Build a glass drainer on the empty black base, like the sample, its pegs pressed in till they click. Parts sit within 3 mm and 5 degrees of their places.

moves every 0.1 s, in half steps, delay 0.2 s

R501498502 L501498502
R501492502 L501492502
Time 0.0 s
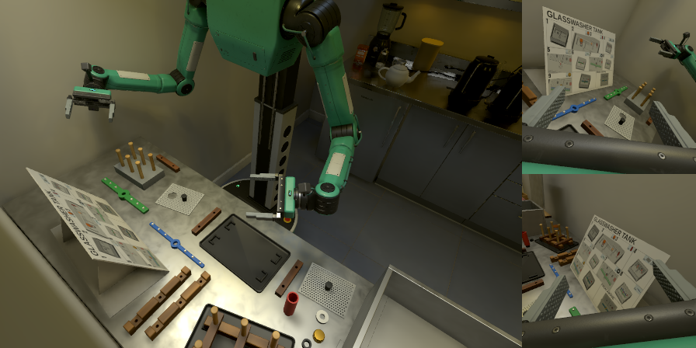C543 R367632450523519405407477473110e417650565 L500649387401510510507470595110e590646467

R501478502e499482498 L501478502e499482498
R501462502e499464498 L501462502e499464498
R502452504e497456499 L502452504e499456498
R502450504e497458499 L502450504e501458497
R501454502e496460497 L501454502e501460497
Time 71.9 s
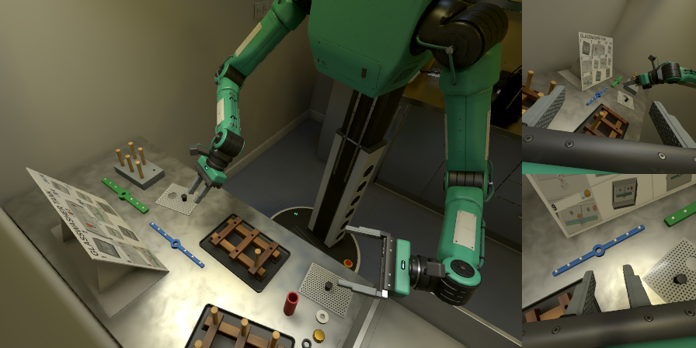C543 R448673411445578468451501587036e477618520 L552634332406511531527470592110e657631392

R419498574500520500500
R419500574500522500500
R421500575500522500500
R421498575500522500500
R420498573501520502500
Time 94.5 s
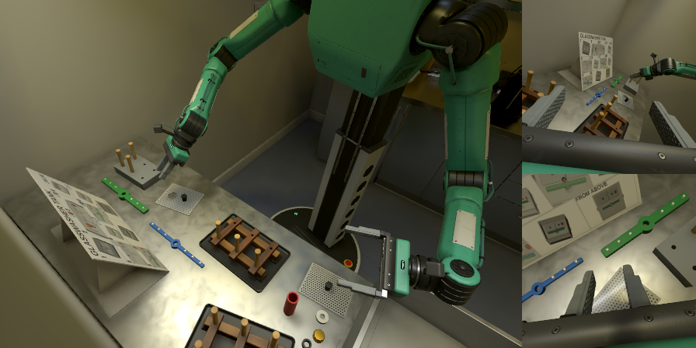C543 R417673436443578474460501591036e469606538 L552634332406511531527470592110e657631392

R420498573500524500500
R421500575500524500500
R423508573500524500500
R428518567500524500500
R450542547501526502500
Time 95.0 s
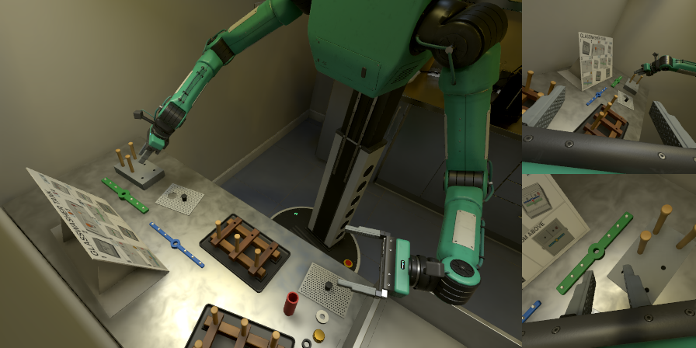C543 R395674456438578488482501598036e467601542 L552634332406511531527470592110e657631392

R473562524501526502500
R479566506500514500500
R472558499500504500500
R472548499
R477536500
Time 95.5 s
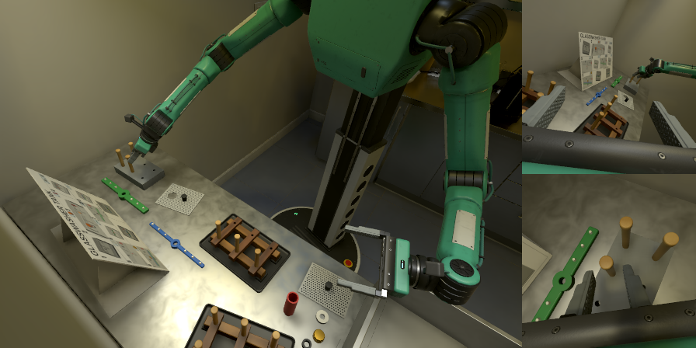C543 R381690465437578500501501600036e468607531 L552634332406511531527470592110e657631392

R488520501
hold
hold
R501496502
R501498502500500500464
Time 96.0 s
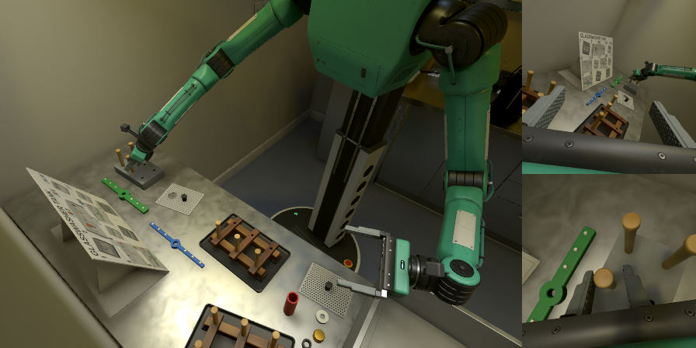C543 R378695465437578500501501600036e468608525 L552634332406511531527470592110e657631392

R500498500
hold
hold
R501494502
R501480502
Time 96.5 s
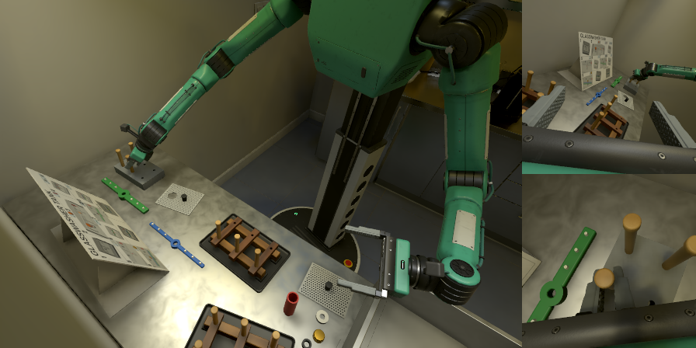C543 R378695465437578500501500600012e468608525 L552634332406511531527470592110e657631392

R501462502
R501448502
R507440499
R535450480500492500500
R563468460500482500500
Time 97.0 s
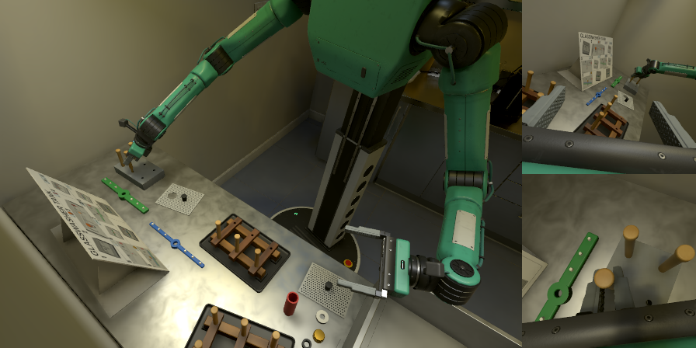C543 R378685465437578500501500600012e466605531 L552634332406511531527470592110e657631392

R582484448500482500500
R588492446500484500500
R591496444500484500500
R591500444500482500500e519522498
R588500443500482500500
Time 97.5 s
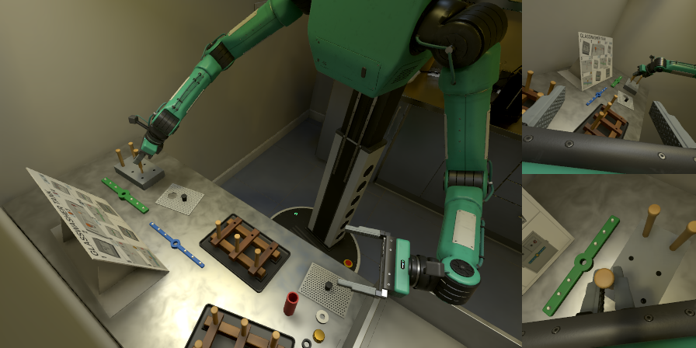C543 R400680451438578490485500599012e469606536 L552634332406511531527470592110e657631392

R589498445500482500500
R589498445498480501500
R591500444500480500500
R591498444500482500500
R589498445500482500500
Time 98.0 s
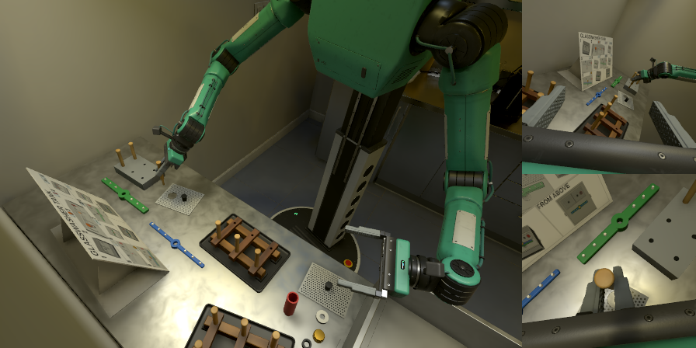C543 R424680435440578479467500594012e473612534 L552634332406511531527470592110e657631392

R589498445500480500500
R589498445499480498500
R589500445499482498500
R591498444500482500500
R592498445500482500500
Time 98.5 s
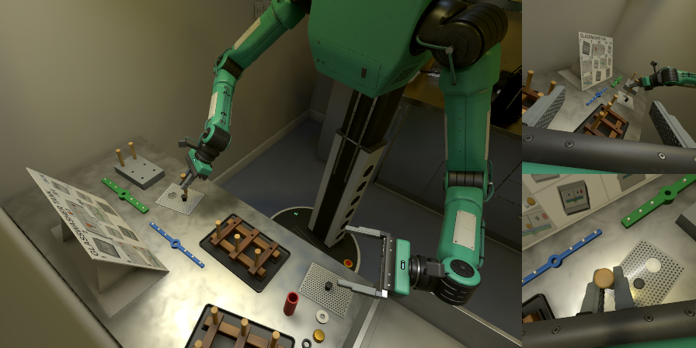C543 R446680421445578470452500588012e478617527 L552634332406511531527470592110e657631392

R592498445500480500500
R589498445500480500500
R590498447500482500500
R590498447499482498500
R592498445499480498500e532520454
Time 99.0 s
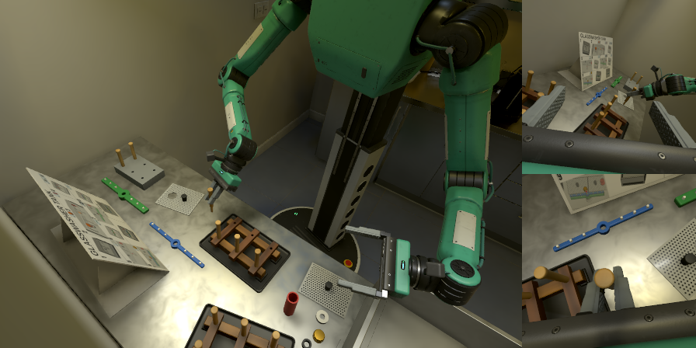C543 R474680403452578460436500577012e483623515 L552634332406511531527470592110e657631392

R590498447498480501500e533520451
R590498447498482501500
R592498445500482500500
R590498447500482500500
R589500448500484500500
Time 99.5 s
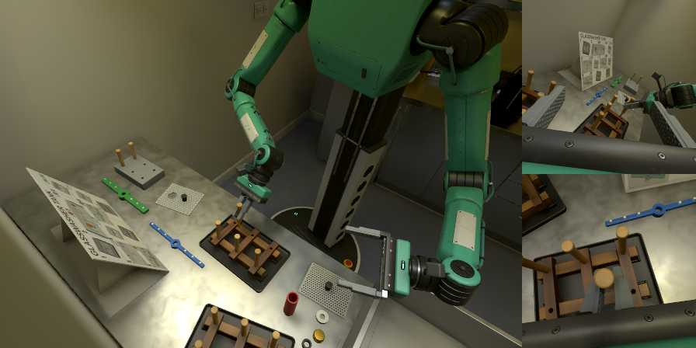C543 R499680387460578452423500564012e492628501 L552634332406510531527470592110e657631392

R586502450499484498500
R567506462499484498500
R544510478500486500500
R519506492500492500500
R504500499
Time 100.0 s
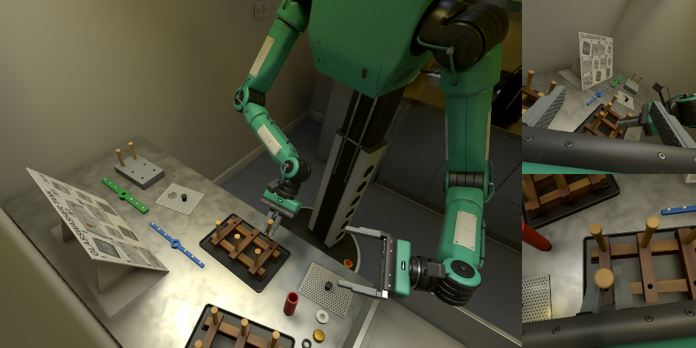C543 R519682375467578446415500552012e499629489 L552634332406510531527470592110e657631392

hold
hold
R500500503
R501504504
R501508504
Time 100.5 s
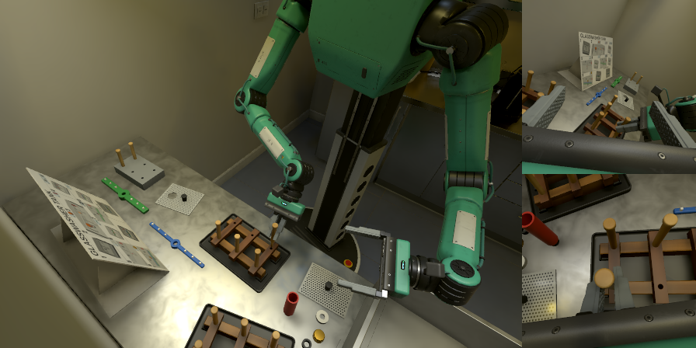C543 R520683375468578446414500551012e500629488 L552634332406510531527470592110e657631392

R498512504
R500514503
R500512503
R501510502
R502510503
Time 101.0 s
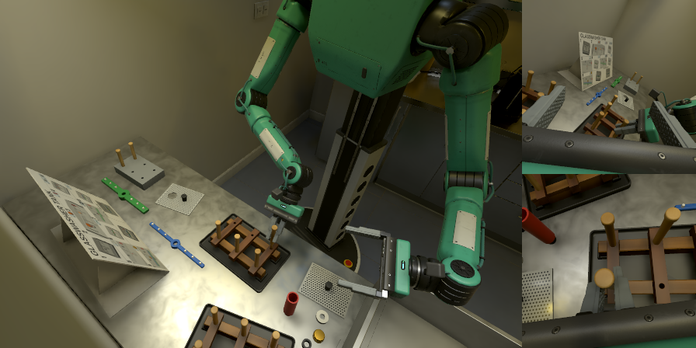C543 R520686375468578446414500551012e500630489 L552634332406510531527470592110e657631392

hold
R500500503
hold
hold
R501510504
R501522504
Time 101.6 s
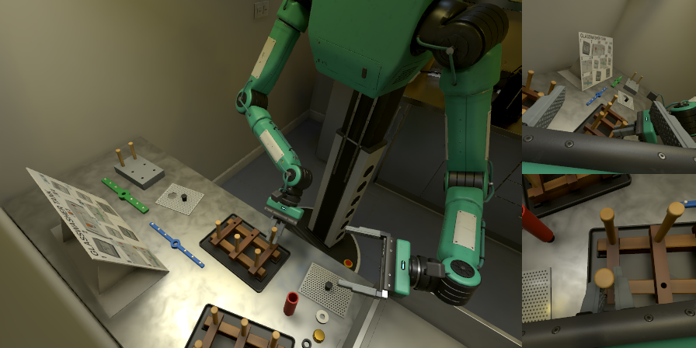C543 R520688375468578446414500551012e501630489 L552634332406510531527470592110e657631392

R501528504
R500530503
R500536503
R500542503
R500528503
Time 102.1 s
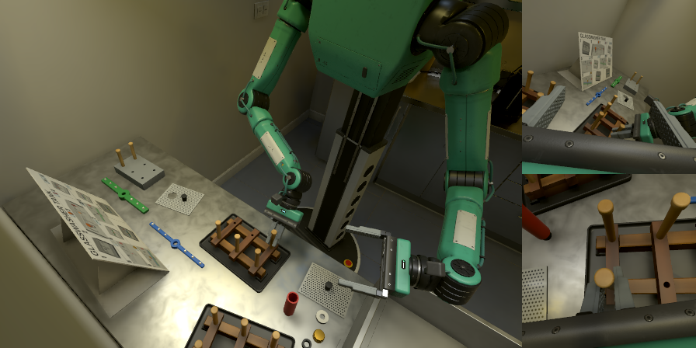C543 R520693375468577445414500551012e503630488 L552634332406510531527470592110e656631392

R501524504
R501516504
R501508504
R501506504
hold
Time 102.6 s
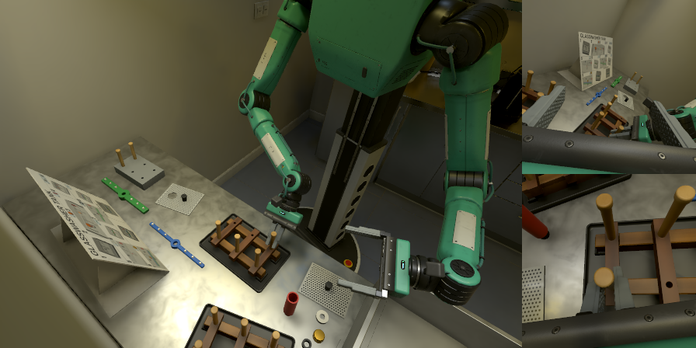C543 R520694375467577445414500551012e503631488 L552634332406510531527470592110e656631392

hold
R501506504502498499524
hold
hold
hold
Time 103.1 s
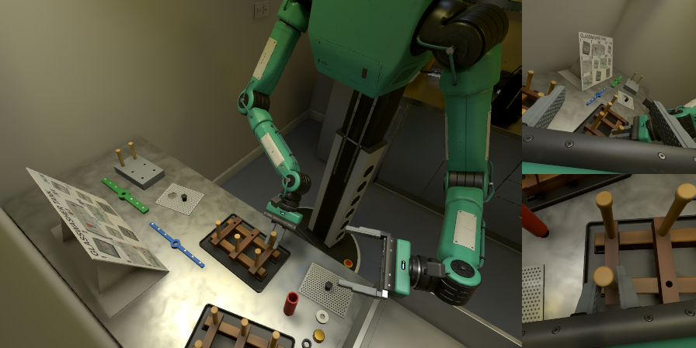C543 R520695375468577445414500551036e503631488 L552634332406510531527470592110e657631392

R501482502
R500456503
R500430503
R500410503e483492501
R482418516500506500500
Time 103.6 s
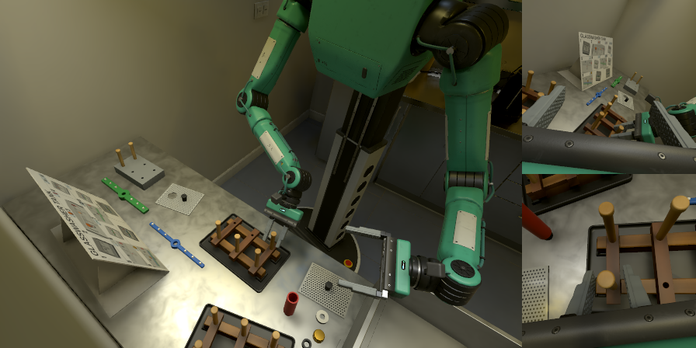C543 R520686375468578445414500550036e500629489 L552634332406510531527470592110e657631392

R451448541500514500500
R426476561500518500500
R414490568500516500500
R410496571500516500500
R410500571500518500500
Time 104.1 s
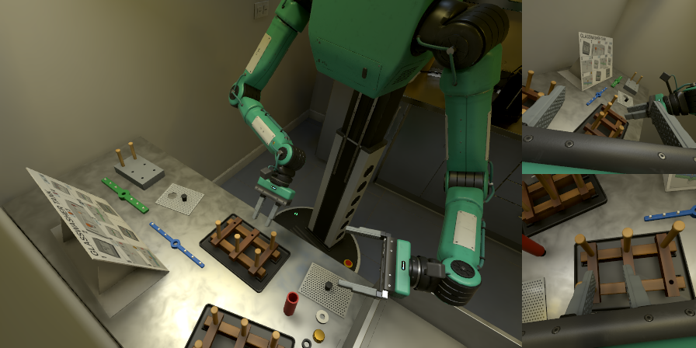C543 R503673388462578450421500561036e491627500 L552634332406510531527470592110e657631392

R413500571500518500500
R413500571498518501500
R412500572498518501500
R412500572500518500500
R412500572501518502500
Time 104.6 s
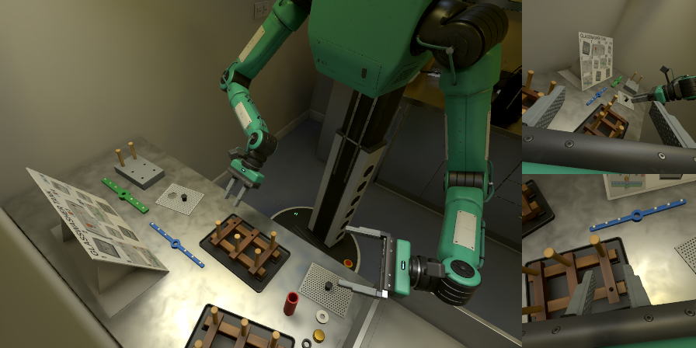C543 R481673406455577456431501572036e482622519 L552634332406510531527470592110e657631392

R413500571500518500500e485478558
R413500571500518500500
R413498571500518500500
R415498572500518500500
R413500574501518502500
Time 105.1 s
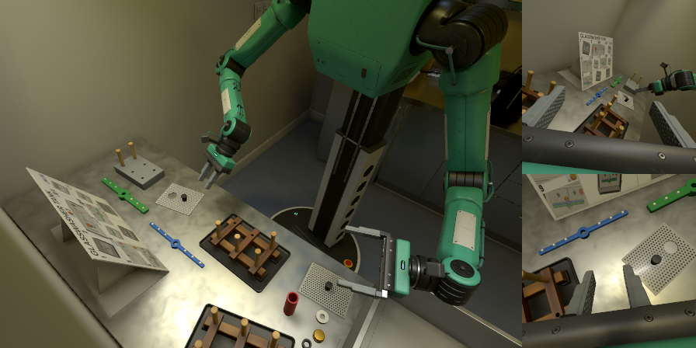C543 R454673427447578465446501584036e477614535 L552634332406510531527470592110e657631392

R413500571500518500500
R413498571500520500500
R415498572500518500500
R416498571500518500500
R416500571501518502500
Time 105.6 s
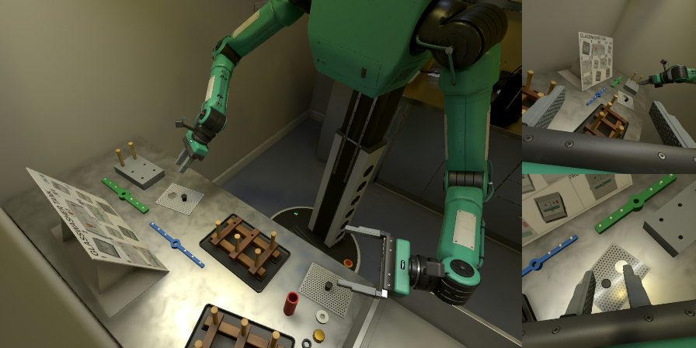C543 R432673445443578474460501592036e473605548 L552634332406511531527470592110e657631392

R415498570500518500500
R415498570500518500500
R413498571500518500500
R416498571500518500500
R416498571500518500500
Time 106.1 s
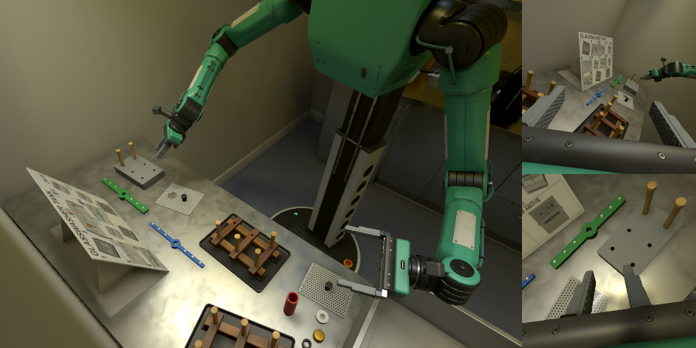C543 R405673466439578486478501598036e470598554 L552634332406511531527470592110e657631392

R416502571501518502500
R418506570501516502500
R429524559500516500500
R451552541500520500500
R468570520500518500500
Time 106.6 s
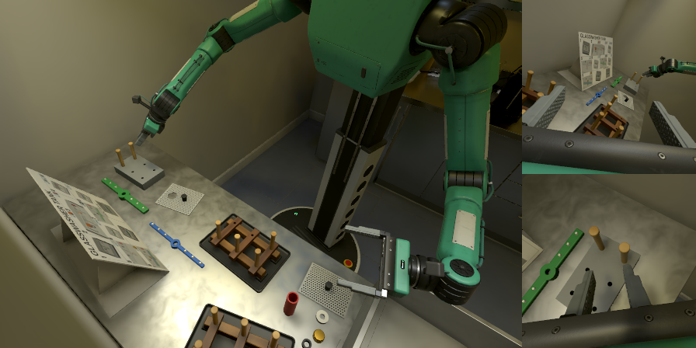C543 R385676483438578495493501600036e468595554 L552634333406511531527470592110e657631392

R471566505
R472556499
R473546498
R482532499
R493512501
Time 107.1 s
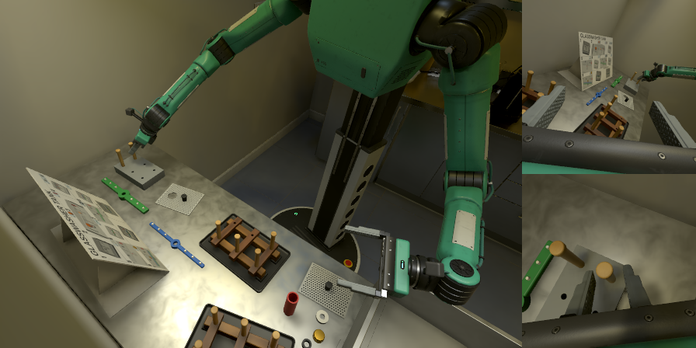C543 R374694486438578500501501600036e468603541 L552634332406511531527470592110e657631392

hold
hold
hold
hold
hold
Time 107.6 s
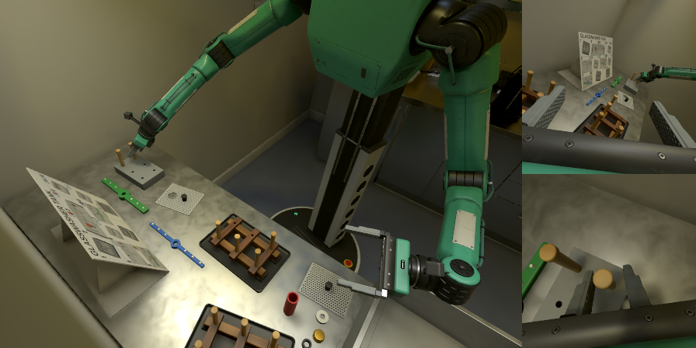C543 R374695486437578500501500600036e468604539 L552634332406511531527470592110e657631392

R503498498
R503498498
hold
hold
R503498500500500500464
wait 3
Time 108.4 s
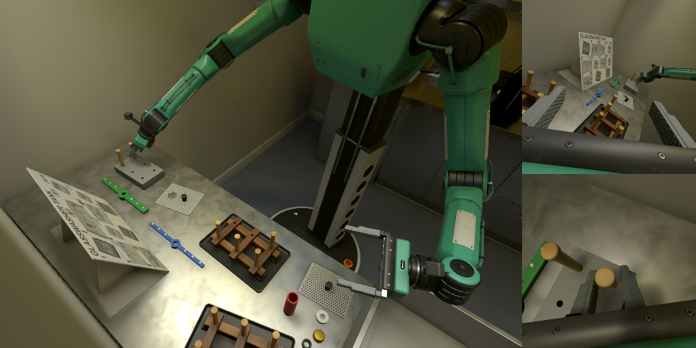C543 R374695485437578500501500600013e468604538 L552634332406511531527470592110e657631392

R501488502
R501470502
R501454502
R501442502
R519444488500496500500
